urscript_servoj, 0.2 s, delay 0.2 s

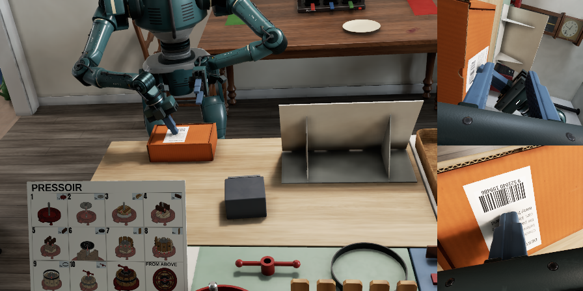R joints 55 26 -63 84 68 -75 61, 520 -59 86, 10 37 -93, 21 90 38, 0. L joints 60 31 -116 126 -37 -91 15, 411 46 154, 96 -23 -15, 15 -4 99, 40. Torso joints 424. Base. Camera 2182 -53 1021, -85 7 -52, 14 98 -9
servoj([0.9597, 0.4533, -1.1025, 1.4594, 1.1872, -1.3105, 1.0707]) # right
rq_move(255) # right
servoj([1.0447, 0.5423, -2.0214, 2.1921, -0.6501, -1.5870, 0.2543]) # left
rq_move(162) # left
set_torso([0.424])
set_base([0.000, 0.000, 0.0000])

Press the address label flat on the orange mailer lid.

servoj([0.9606, 0.4747, -1.0972, 1.5454, 1.1844, -1.3480, 1.1330]) # right
servoj([1.0451, 0.5422, -2.0211, 2.1932, -0.6492, -1.5875, 0.2531]) # left
set_base([0.000, 0.000, 0.0001])
